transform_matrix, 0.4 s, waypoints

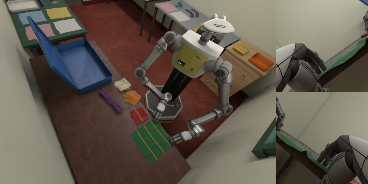R 563 82 772, 73 10 -67, 67 9 74, 42, tips 14 22 134, 26 79 135, 7 79 136, -11 43 71. L 611 283 772, 65 -35 -68, -60 32 -74, 41, tips 14 -22 134, 26 -79 135, 7 -79 135, -11 -43 71. Base. Camera 1036 93 1776, -48 -25 -84, -64 76 14
right matrix: -0.141 0.668 0.731 0.563 0.990 0.095 0.105 0.082 0.001 0.738 -0.675 0.772; gripper: 0.042; thumb: 0.014 0.022 0.134; index: 0.026 0.079 0.135; middle: 0.007 0.079 0.136; ring: -0.011 0.043 0.071
left matrix: -0.470 -0.598 0.649 0.611 -0.883 0.318 -0.347 0.283 0.001 -0.736 -0.677 0.772; gripper: 0.041; thumb: 0.014 -0.022 0.134; index: 0.026 -0.079 0.135; middle: 0.007 -0.079 0.135; ring: -0.011 -0.043 0.071
base: 0.000 0.000 0.000

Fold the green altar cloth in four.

right matrix: -0.142 0.544 0.827 0.565 0.990 0.080 0.118 0.084 -0.002 0.836 -0.549 0.768; index: 0.026 0.080 0.135; middle: 0.007 0.078 0.135
left matrix: -0.472 -0.481 0.738 0.613 -0.881 0.260 -0.394 0.282 -0.003 -0.837 -0.547 0.767; gripper: 0.042; thumb: 0.014 -0.023 0.134; index: 0.025 -0.079 0.135; ring: -0.011 -0.043 0.072
